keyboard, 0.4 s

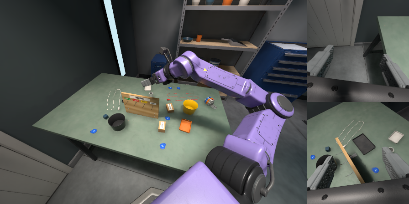R -13 279 467, -63 58 51, 63 0 77, 94. L -528 318 93, -63 69 35, 49 0 87, 94. Base. Head -32 43. Camera 571, 0 69 73, 100 0 0

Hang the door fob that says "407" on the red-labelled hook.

R> d42 f50 w69 e9
